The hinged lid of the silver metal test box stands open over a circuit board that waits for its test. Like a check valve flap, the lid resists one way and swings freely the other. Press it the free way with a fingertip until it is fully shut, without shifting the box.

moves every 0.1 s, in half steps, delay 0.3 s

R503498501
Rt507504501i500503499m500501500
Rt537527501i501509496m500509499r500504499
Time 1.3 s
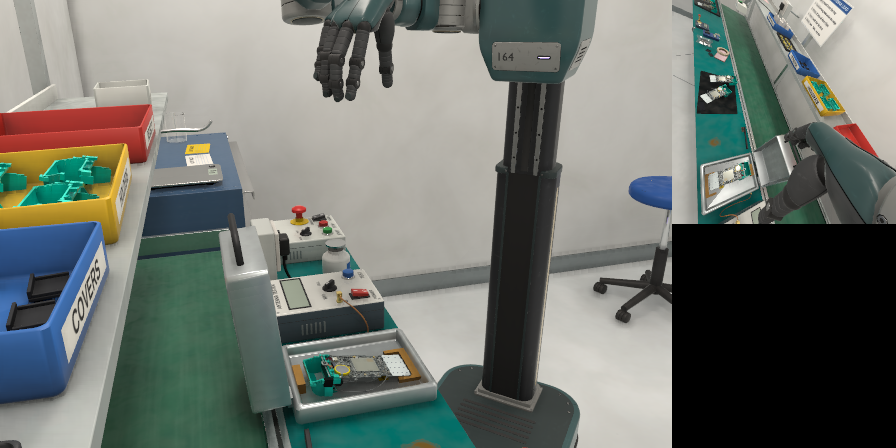C521 R513530459500600500448500415096t515488623i521606624m504606625r487607622l472604602e489500553

Rt557557487i503525486m500522495r499513495l497504497
Rt549581466i505530479m500538483r497528485l494509493
Rt509586453i504527478m500534480r496530480l490516486
Rt485559465i503515485m501521484l491516485
Rt479529484i501505495m501508492r498509492l495507493
Rt488508497i501503497m500501499l498502497
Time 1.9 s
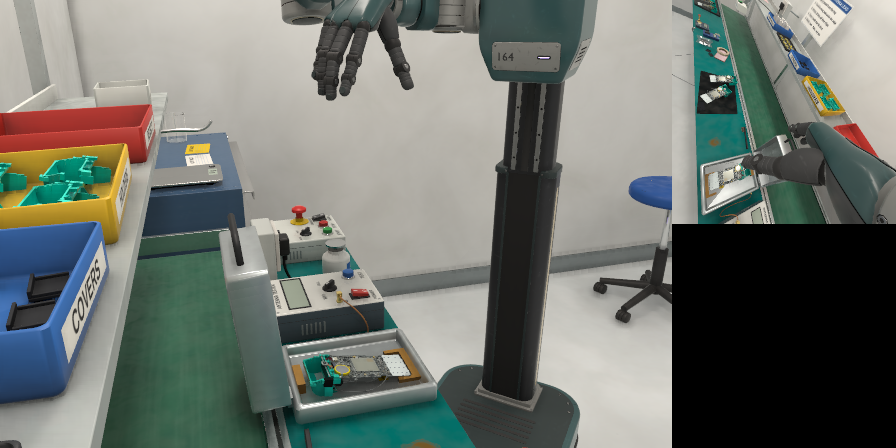C521 R512529459500600500448500415063t580558602i525632609m504639615r485629612l468609599e489500553

Rt496496507i501494505m500470519r500488510l499498501
Rt491489513i502483513m500415516r503439521l502475513
Rt484483515i502475517m501395473r506402492l511434504
Rt476483512i502481511m501427444r506416449l516424470
Ri501490505r503460440l511452450
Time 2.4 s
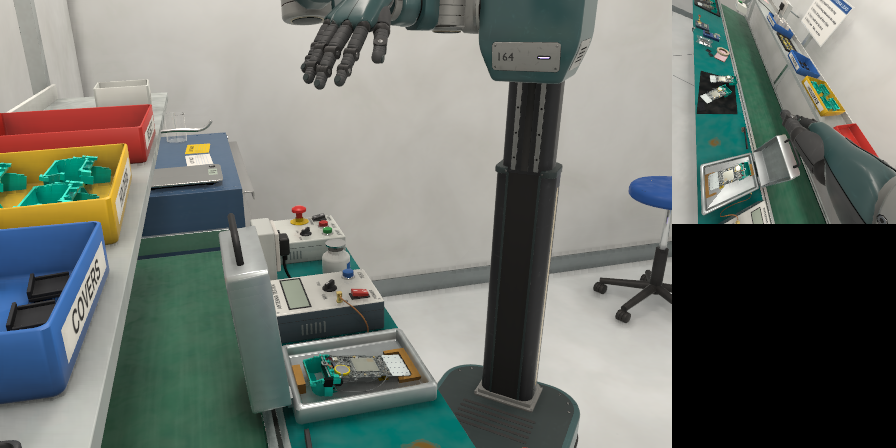C521 R512529459500600500448500415021t558598581i527636605m504632618r483634608l462616594e489500553

Rt492494502i500494503
Rt499498500m500500493l502501485
Rt500498500m500501494l501501496
Rt500499499e501484502
R505500502t499499499e500460509
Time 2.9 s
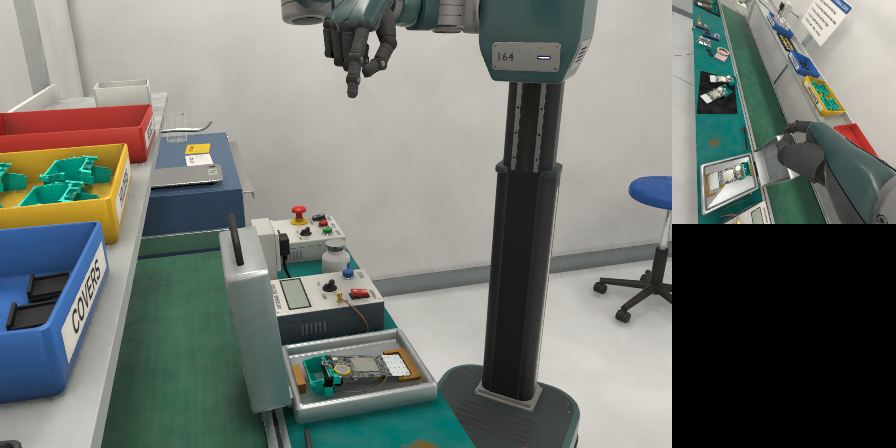C521 R512529459500600500448500415000t533580595i529612621m505539569r490537560l478537557e489500553

Rl500500499e502442512
Re507434512
Re510436513
Re513436511
Re517438509
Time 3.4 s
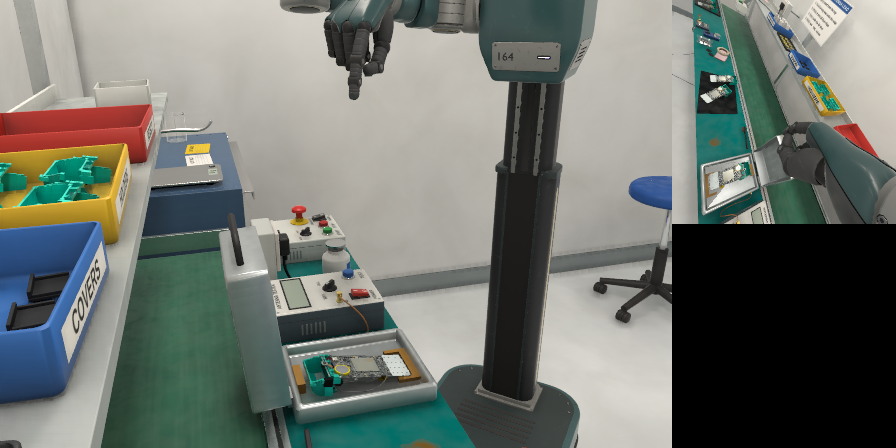C521 R513530459500600500448500415000t533578594i529610621m505540564r490537559l478537555e489490555

Re521436509
Re526438506
Re530438504
Re527448503
R501502502
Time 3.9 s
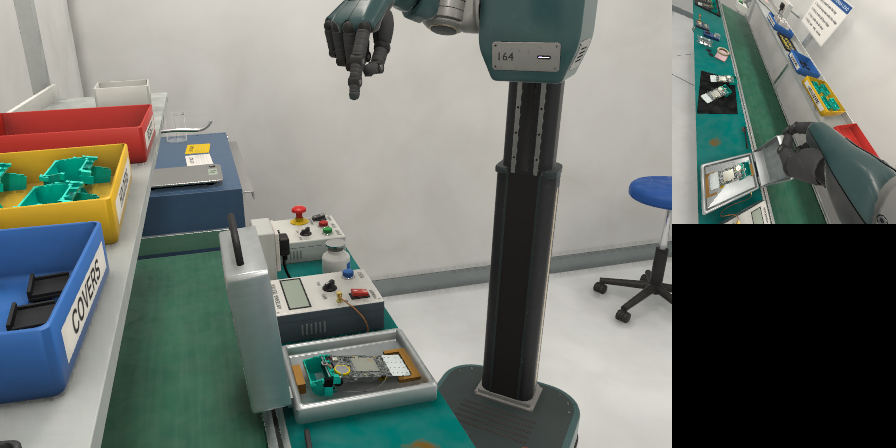C521 R513530459500600500448500415000t533578594i529610621m505540564r490537559l478537554e494473558

R498508505497500499500
R495516512495500496500
R493522516494500494500
R493530520493500492500
R489534522492500493500
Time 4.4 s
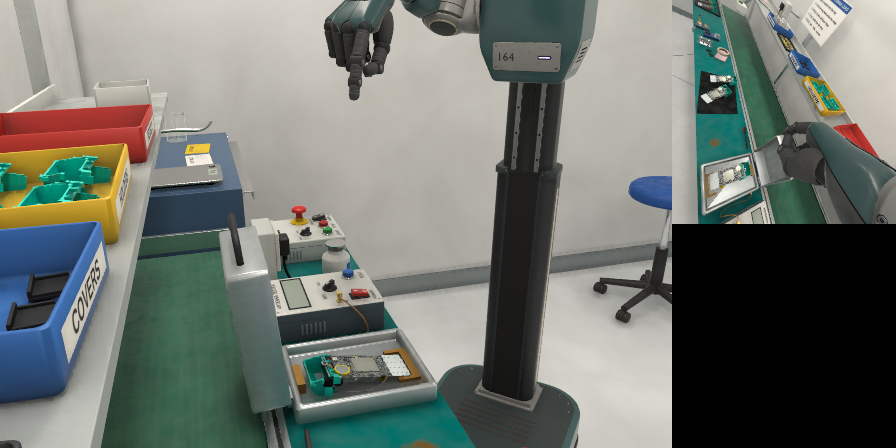C521 R512531460501600499448500415000t533578594i529610621m505540564r490537559l478537554e496467560

R485538527491500492500
R482544529490500490500e470530540
R478548531489500488500
R476550532486500487500
R474556535485500486500
